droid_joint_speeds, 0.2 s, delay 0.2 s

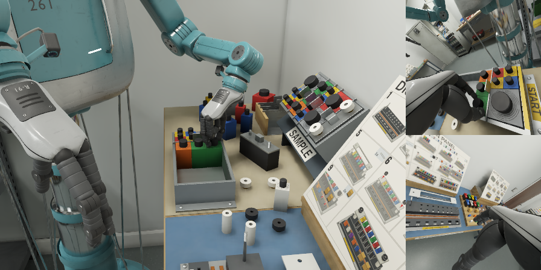R joints 31 26 -17 109 23 -93 23, 507 -253 272, 0 0 -100, 100 0 0, 96, tips 15 -12 123, 21 106 124, 4 106 125. L joints 3 33 -11 98 68 -86 -77, 315 244 79, -4 2 -100, 1 100 2, 16, tips 15 -25 124, 15 -66 126, 6 -45 63. Torso joints 503. Base. Camera 814 -390 512, -57 68 -46, 77 64 -1

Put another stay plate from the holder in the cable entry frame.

[0.01, 0.00, 0.00, 0.01, 0.00, -0.01, 0.00, 0.00, 0.000, 0.000, 0.000, 0.000, 0.000, 0.000, 0.000, 0.000, 0.000, -0.06, 0.12, 0.32, 0.32, 0.14, -0.24, 0.27, 0.87, 0.000, 0.000, 0.000, 0.000, 0.000, 0.000, 0.000, 0.003, 0.014, -0.004, 0.000, 0.000, 0.00]
